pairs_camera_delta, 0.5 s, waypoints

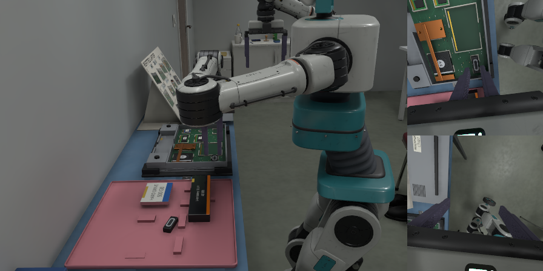R 244 -284 1537, 4 94 35, 100 -3 -5, 128. L 27 42 1137, 4 93 35, 100 -2 -6, 27. Base. Camera 503, -4 -94 -35

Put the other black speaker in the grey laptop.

R: position x=+0 y=+0 z=+0 | L: position x=-65 y=+54 z=-178 rotation rx=+0.2 ry=+8.5 rz=+3.1 grip=+9
